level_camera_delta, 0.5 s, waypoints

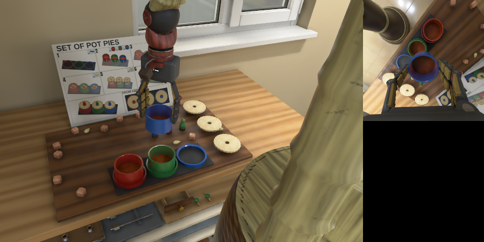R -39 461 656, -1 100 1, -94 -1 35, 82. Base. Camera 651, 3 59 80, 100 -6 0

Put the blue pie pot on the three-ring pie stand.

R605554500500500499492 B500500500
